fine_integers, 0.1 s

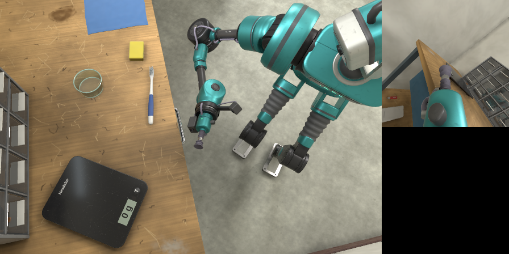R 463 -222 159, 93 32 19, -2 -47 88, 40. Camera 676 -145 846, -33 -17 -93, -54 84 4
46313,-22242,15882,12665,11240,19013,4000

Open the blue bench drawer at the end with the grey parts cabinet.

46348,-22522,14182,13583,9520,18492,4000
